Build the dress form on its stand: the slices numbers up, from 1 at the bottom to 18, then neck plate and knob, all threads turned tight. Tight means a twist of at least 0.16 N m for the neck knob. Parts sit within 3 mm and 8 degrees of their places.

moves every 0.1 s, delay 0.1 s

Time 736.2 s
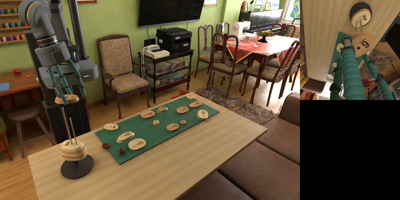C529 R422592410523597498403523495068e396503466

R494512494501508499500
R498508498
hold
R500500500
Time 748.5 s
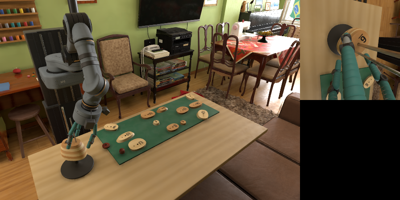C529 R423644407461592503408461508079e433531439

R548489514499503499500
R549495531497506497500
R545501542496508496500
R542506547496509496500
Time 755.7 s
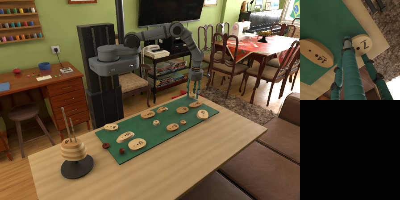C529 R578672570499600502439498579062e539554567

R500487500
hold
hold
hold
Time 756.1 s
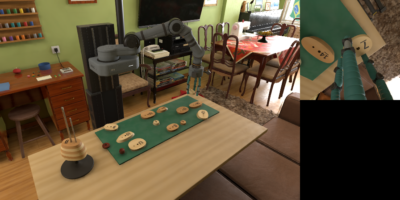C529 R578669570499600502439498579062e538552567

hold
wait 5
R499499499
R495496492500499500500
R489493482500497500500
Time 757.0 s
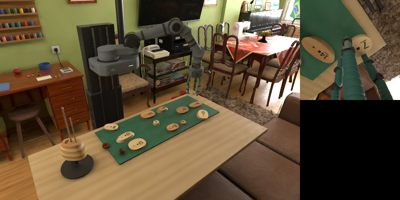C529 R577668569499600501438498579062e537551566

R481488468500495500500
R474483458500494500500
R470480451500493501500
R468479449500492501500
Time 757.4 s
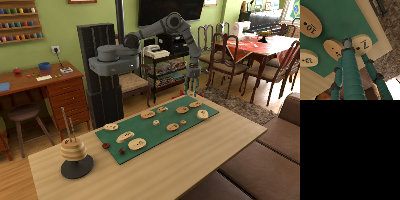C529 R567661551500600501432499573062e533540554

R467479447500492501500
R466479446500492501500
R467479447500492502500
R467479447500492502500
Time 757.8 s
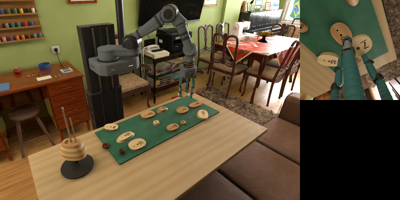C529 R554652527500600502423499564062e523529537

R467479447500492501500
R468479447500492500500
R467479447499492501500
R466479448499492501500
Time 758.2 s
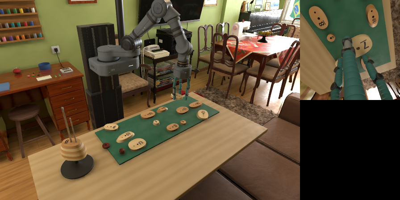C529 R541642503499600501416499554062e511521521

R464479450500492501500
R462478452500492501500
R459478454500492501500
R456479457500492501500
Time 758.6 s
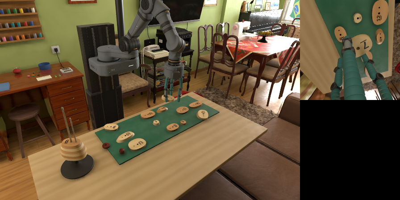C529 R525633481499600501409498543062e497516509

R454479459500492500500
R452479461500492500500
R449479464500492501500
R447479467500492501500
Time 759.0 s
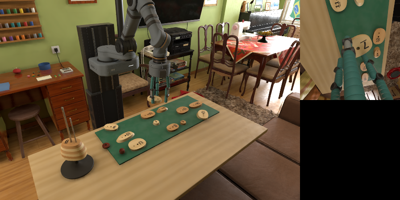C529 R504623463499600501405499531062e481512501

R446479470500492501500
R445479471500492501500
R445480471500492501500
R445480471500492501500
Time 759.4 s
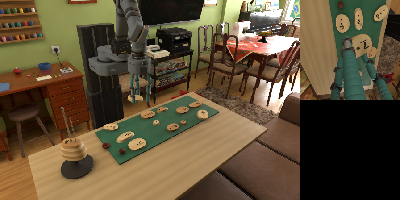C529 R481614449499600500402499519062e466509496

R445480471500492501500
R446480472500492500500
R445479471500492500500
R445479471500492501500
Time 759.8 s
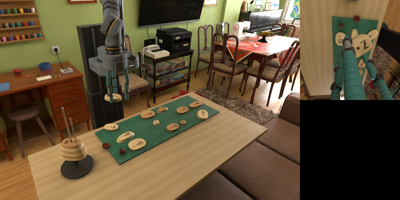C529 R457604435499600500400499506062e452509490

R445480471500492501500
R446481471499492500500
R446482469499492500500
R448485469500492501500
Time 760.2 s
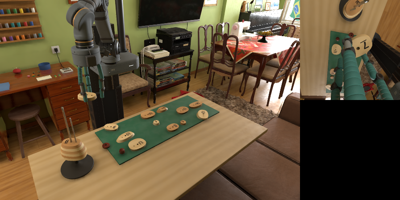C529 R434596421498600500400498494062e438513480

R457493470500493501500
R468501473499495500500
R482508481499497500500
R492511490
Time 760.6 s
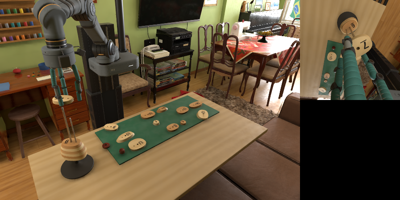C529 R419595409499600500401499486062e427521468

R499507496499499501500
R501503499
hold
R500500500
